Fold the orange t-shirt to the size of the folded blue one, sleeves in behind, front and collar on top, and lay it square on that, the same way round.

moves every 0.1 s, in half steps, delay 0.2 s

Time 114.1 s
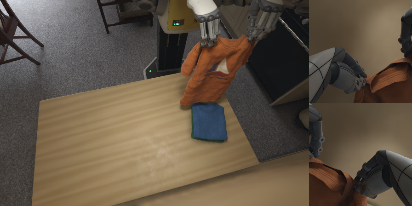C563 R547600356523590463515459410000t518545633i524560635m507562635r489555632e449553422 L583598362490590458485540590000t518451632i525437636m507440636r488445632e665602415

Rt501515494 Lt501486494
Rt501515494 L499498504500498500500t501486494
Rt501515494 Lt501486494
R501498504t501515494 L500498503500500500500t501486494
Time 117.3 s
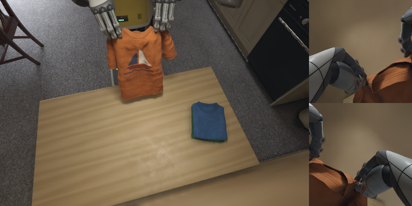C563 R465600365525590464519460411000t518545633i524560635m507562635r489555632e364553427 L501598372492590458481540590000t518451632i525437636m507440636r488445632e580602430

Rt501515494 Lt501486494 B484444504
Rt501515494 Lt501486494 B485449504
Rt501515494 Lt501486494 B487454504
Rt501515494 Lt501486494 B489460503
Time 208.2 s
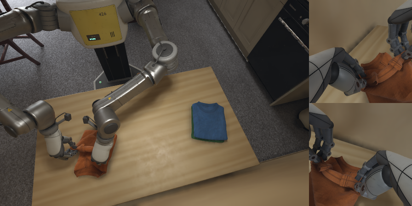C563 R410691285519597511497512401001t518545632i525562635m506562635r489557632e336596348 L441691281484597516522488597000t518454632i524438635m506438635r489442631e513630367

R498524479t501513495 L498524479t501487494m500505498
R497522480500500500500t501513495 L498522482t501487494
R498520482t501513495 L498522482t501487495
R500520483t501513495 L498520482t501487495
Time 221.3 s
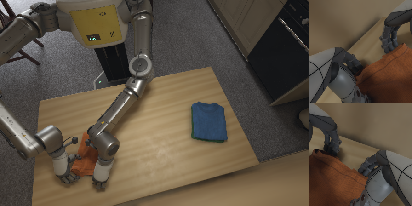C563 R409712268518598507496508400069t512508634i524593635m506594635r489594631e346615340 L438712264484598511520493598068t512491635i525407636m507406635r489406632e488646364

R500500506t501519499i500490500m500494500 L501504510503502500500t501497500i500505500m500505500r500505500
R503500508t501521497i500488499m500492499r500496500 L503502511t501495500
R503500508503500500500t501518497i500488499m500491499r500494500 L503502514503500500500i500504500m500505501r500504500
R501500507t500512498i500491499m500491499r500492500 L504502513504500499500t501496500i500504500m500505501r500504500
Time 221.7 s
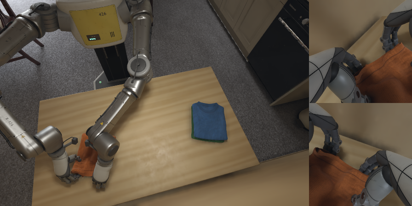C563 R409713268518598508496509400049t514521634i524585635m506589635r489588631e346615340 L438712264485598512521491597063t512490634i525412636m507409635r489411632e486646363

R501498507t499504500r500491500 L503502511t501496500i500504500m500505500r500504500
R500498508501500499500t499499501m500495500r500492500 L501504513503500500500t501495500i500504500m499505500r500504500
R501498507503498500500t499498501r500494500 L501504513503500500500i500504500m500505500r500504500
R501500507t498496501i500501501r500498500 L501502513506500500500t501496500i500504500r500504500
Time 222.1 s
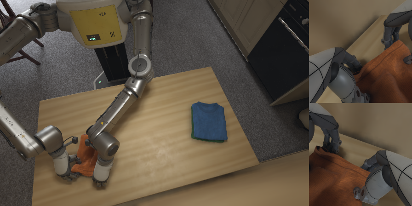C563 R409713269518598510497511401027t516534632i525574634m506580634r489578631e346615340 L439712265486598514521490597054t513485634i525416636m507414635r489416632e487646363

R501500507503500500500t498492502i500503501m500501501r500502500 L501502513t501496500i500505500m500504501r500504500
R503498508t499492502m500499501 L501502513t501496500m499504501r500504500
R503498508503500500500t499496501i500500501m500500501r500499500 L503502514504500499500t501496500i500505500m499504501r500504500
R503498508t500499500i500498500m500496500r500498500 L504502513506500500500t501496500m500505500r500504500
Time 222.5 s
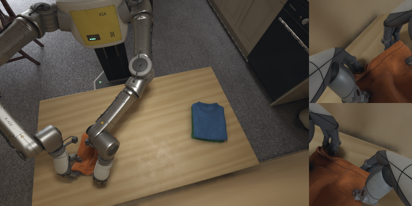C563 R409713270518598512497513401032t515528634i525576635m506578635r489576631e345615340 L439712266486598516521488597045t513481634i525421636m507418635r489421632e488646363

R501500507503500500500t501507499m500499500r500496500 L503502511t501496500i500505500m500505500r500504500
R501500507t501515497i500494499m500497499 L503502511503500500500t501496500m500505500r500503500
R503498508t502521495i499491498m500496499 L504502513t501495500i500505499m500504500r500504500
R503498508t501517495i499491498m500495499r500498500 L501500513i500505499m500504500r500504500e499496499
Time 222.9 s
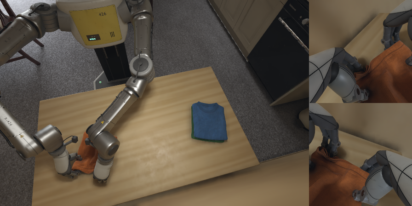C563 R410713272518597514497515401029t515530634i524574635m506576635r489573631e345615340 L439713268486597518521486597035t514477634i525426636m507424635r489426632e489645364

R501498507t500512496i499493498m500495499r500497500 L503500511t501495500i500506500m500504501r500505500
R501498507t500508497m500495499r500497500 L501498510t501493500m500504501r500504500
Rt500508498i500494499r500497500 L501498510i500505500m500504500r500505500
R501498504t500508498 Lt501493500i500507499m500505500r500505500
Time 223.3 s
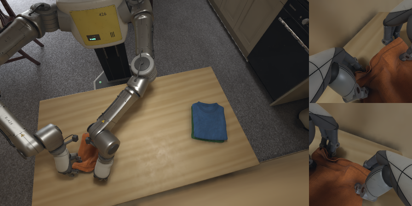C563 R410713273518597514497515401009t518544631i524567634m506572634r489570631e344615340 L439713269486597518521485596026t515472634i525431636m506430635r489432632e491644363

R501498507t500508497m500496499r500498500 Lt501495500i500507499m500505500r500505500
Rt500509497i499493498m500495499r500498500 L501500507t501494500i500507500m500505500r500506500
R501498504t500509497 Lt500498500i499506500m500506500r500506500
Rt500509497 Li499508499m500506499r500506500
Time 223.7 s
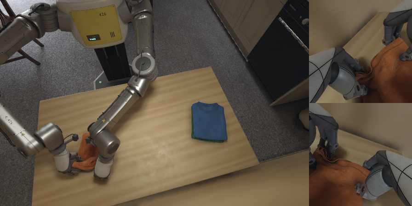C563 R410713274518597514497515401008t518544631i524567634m507570634r489567631e344614341 L439713270486597519521485596017t515469635i526435636m507435636r489438632e492644363

Rt500510496i499492498r500499500 Li499510498m500506499r500506500
Rt500510496m500495499 Lm500506500r500506500
Rt500510496 L500500506497500500500i499504499m500505500
Rt500511496r500499500 Lt501496499i499501499m500506499
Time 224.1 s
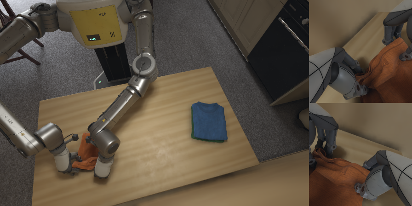C563 R410712274518597514497515401007t518544632i524566634m507570634r489566631e344614341 L439713270486597519521485596012t515470635i526441636m507441636r489446632e492644364

Rt500511496 L503500506500500500500t501492499i499503499m500502499
Rt500511496 Lt502485497i499508498m500504498
Rt500511496i500492498r500499500 Lt503478494i498512496m499506497
Rt500511496 Lt503474491i497515494m499508496
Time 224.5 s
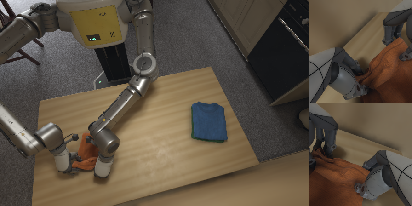C563 R410712274518597514497515401007t518544632i524566634m507569635r489565631e344614341 L439712270486597518521485597011t515469635i525441636m507443636r489449632e493644364

Rt500512496m500495499 Lt503475492m499509496
Rt500512495i499491497 Lt503475492
Rt501512495m499494498r500499500 Lt503476492
Rt501512495 Lt503475492i496513495
Rt501512495 Lt503475492
Rt501512495m500494498 Lt503475492
Rt501512495 Lt503475492i497515495
Rt501512495 Lt503475491
